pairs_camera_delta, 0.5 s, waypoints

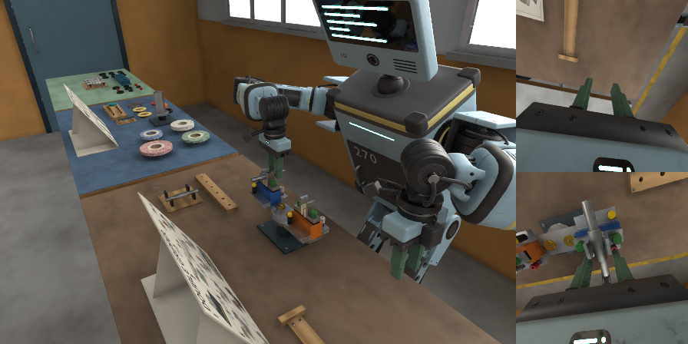R 53 -2 1135, 4 88 47, -50 -39 77, 37. L 272 175 661, 3 89 46, 86 -26 45, 35. Base. Camera 701, -3 -88 -47

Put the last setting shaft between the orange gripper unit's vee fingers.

R: position x=-8 y=-35 z=-16 rotation rx=+0.1 ry=+0.0 rz=-0.1 | L: position x=+0 y=+0 z=+0 | base forward=+0 left=+0 turn_left=+0.0
